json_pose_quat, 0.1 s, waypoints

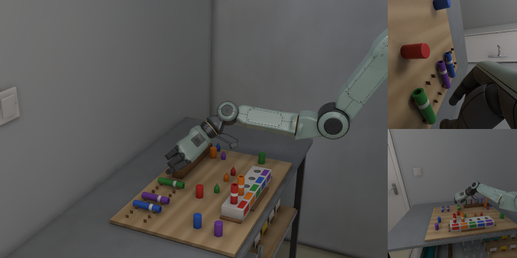R 689 356 88, 68 14 -72, -20 98 0, 16, tips 19 31 148, 20 81 150, 8 52 89, -14 48 80. Base. Camera -293 1582 899, 54 -74 -39, -81 -59 0
{"arm": {"position": [0.689, 0.356, 0.088], "rotation": [0.374, -0.094, 0.922, 0.037], "gripper": 0.016, "thumb": [0.019, 0.031, 0.148], "index": [0.020, 0.081, 0.150], "middle": [0.008, 0.052, 0.089], "ring": [-0.014, 0.048, 0.080]}, "base": [0.000, 0.000, 0.000]}

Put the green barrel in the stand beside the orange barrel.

{"arm": {"position": [0.689, 0.356, 0.084], "rotation": [0.370, -0.089, 0.924, 0.037], "ring": [-0.014, 0.048, 0.079]}}
